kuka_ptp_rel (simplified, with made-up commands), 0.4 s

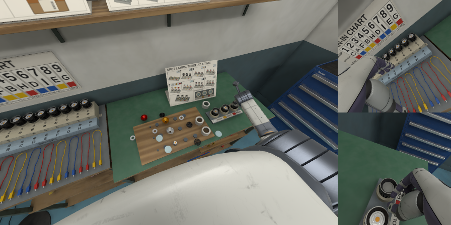R joints -11 43 18 89 9 -69 95, 423 -661 112, 35 -1 -94, -9 -100 -2, 2, tips 15 34 124, 16 59 125, 7 44 73, -10 41 62, -21 39 58. L joints -13 64 43 122 71 -90 13, 412 469 400, 0 0 -100, -100 0 0, 96, tips 15 12 123, 21 -106 124, 4 -106 125, -13 -107 122, -28 -104 102. Torso joints 845. Base. Head -22 55. Camera 117 -27 746, 53 -21 -82, -37 -93 0

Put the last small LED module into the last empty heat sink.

R: PTP_REL {A1 -9.23, A2 -3.92, A3 -1.84, A4 16.41, A5 -3.26, A6 -2.25, A7 1.01}
R: GRIP(5.7)
R: SET_middle({middle_x 0.0, middle_y -0.1, middle_z 1.0})
R: SET_ring({ring_x 0.0, ring_y -0.1, ring_z 2.5})
R: SET_little({little_x -0.1, little_y 0.1, little_z 1.1})
L: PTP_REL {A1 -0.04, A2 -0.07, A3 0.02, A4 0.05, A5 -0.04, A6 0.00, A7 -0.01}
